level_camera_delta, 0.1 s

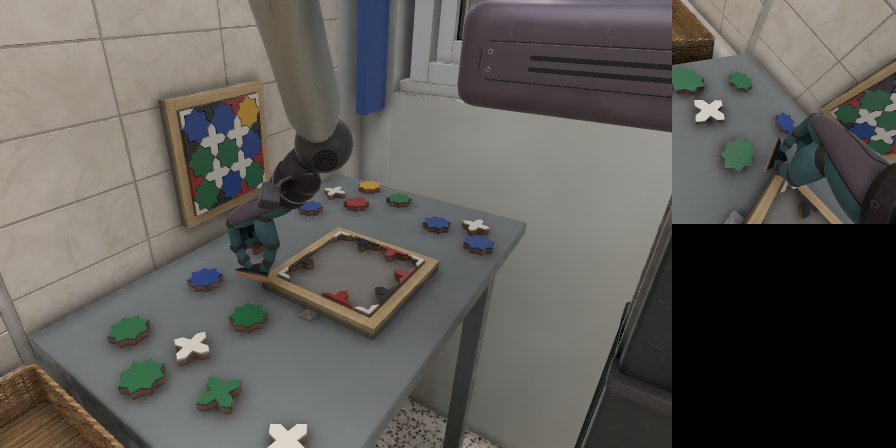R -128 383 588, 0 100 0, -93 0 37, 4, tips 15 33 124, 16 60 125, 7 45 63, -10 43 56, -22 42 51. Base. Camera 449, 0 47 89, 100 1 0

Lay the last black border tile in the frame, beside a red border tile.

R565504510500521500496t501514496i502487496m500499501r500501499l501500500 B500500500
